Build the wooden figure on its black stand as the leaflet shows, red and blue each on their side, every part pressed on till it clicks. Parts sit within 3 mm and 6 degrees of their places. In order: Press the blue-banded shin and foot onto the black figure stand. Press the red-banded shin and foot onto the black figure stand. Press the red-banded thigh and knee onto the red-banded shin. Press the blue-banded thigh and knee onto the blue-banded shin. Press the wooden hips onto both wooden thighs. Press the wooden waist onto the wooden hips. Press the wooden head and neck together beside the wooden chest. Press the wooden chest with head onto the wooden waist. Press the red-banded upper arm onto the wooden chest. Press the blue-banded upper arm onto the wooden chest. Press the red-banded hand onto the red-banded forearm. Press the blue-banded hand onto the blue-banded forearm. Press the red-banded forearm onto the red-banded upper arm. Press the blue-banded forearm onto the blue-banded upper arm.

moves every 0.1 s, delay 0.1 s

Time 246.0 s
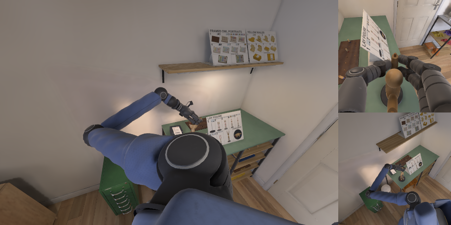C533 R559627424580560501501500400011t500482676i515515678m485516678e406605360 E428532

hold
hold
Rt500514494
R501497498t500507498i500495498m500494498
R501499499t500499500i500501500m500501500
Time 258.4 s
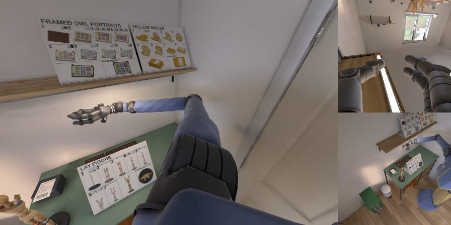C533 R374588377440481423579497439044t500466677i515532678m485532679e542586416 E428532

B496495499
B497497499
hold
hold
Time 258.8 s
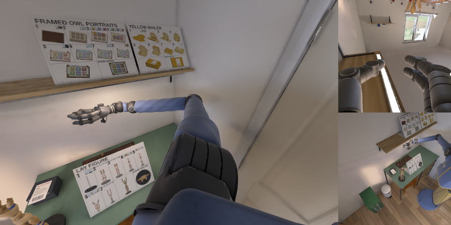C533 R374588377440481423579497439044t500466677i515532678m485532679e542586416 E428532

hold
hold
R501503499e500507500
R501512498e500516500
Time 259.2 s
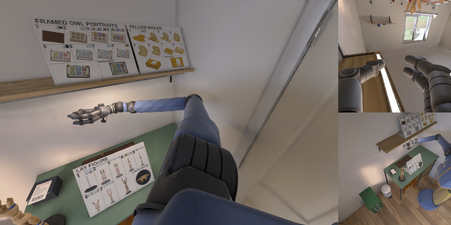C533 R374588378440481423579497439044t500466677i515532678m485532679e543587417 E428532

R501520498e500525499
R501524498e499527499
R501524499e499526499
R501520498e499524499
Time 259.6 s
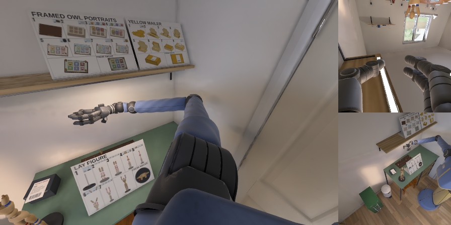C533 R375589378440481423579497439044t500466677i515532678m485532679e543588417 E428532

R501513498e500520500
Re500513500
hold
hold
